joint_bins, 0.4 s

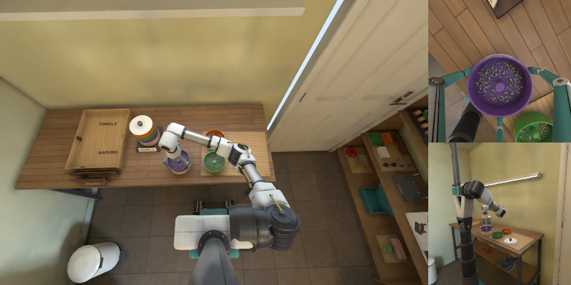R joints 55 -6 -74 75 -130 97 -44, 407 221 75, 1 1 -100, 46 -89 0, 141, tips 0 -76 200, 67 40 199, -67 39 199. Torso joints 525. Base. Camera 36 -3 1167, 41 -1 -91, -1 -100 0

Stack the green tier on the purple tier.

132 130 131 135 132 136 130 235 128 120 128 135 131 128 122 131 128 128 128 128 128
